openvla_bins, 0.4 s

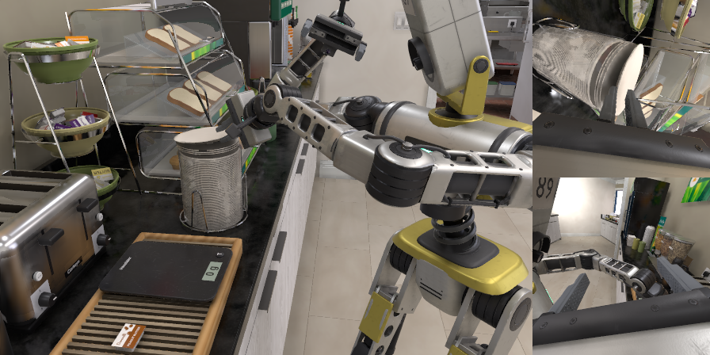R 136 -276 932, -21 46 -86, -91 -41 0, 110. L -96 -101 1036, -61 23 75, -37 -93 -2, 15. Camera 562, -1 -92 -40

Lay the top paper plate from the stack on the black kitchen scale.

128 128 128 128 128 128 255 128 128 128 128 128 128 0
